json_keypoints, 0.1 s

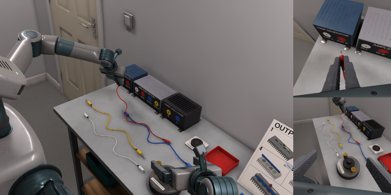R 451 -280 291, 32 78 -53, 89 -44 -10, 128. L 751 434 103, 47 25 -85, 46 -89 -1, 10. Base. Camera -30 -678 974, 54 61 -58, 77 -64 3
{"right": {"points": [412.2, -374.0, 354.7, 384.3, -247.8, 298.2, 516.7, -312.3, 282.9]}, "left": {"points": [695.0, 404.5, 204.6, 758.3, 420.6, 102.8, 744.4, 447.7, 103.0]}, "base": [0.0, 0.0, 0.000]}

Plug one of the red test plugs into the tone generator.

{"right": {"points": [412.3, -373.9, 354.7, 384.5, -247.8, 298.3, 516.8, -312.2, 282.9]}, "left": {"points": [696.1, 441.1, 186.2, 760.8, 447.6, 84.8, 755.7, 467.2, 84.8]}}
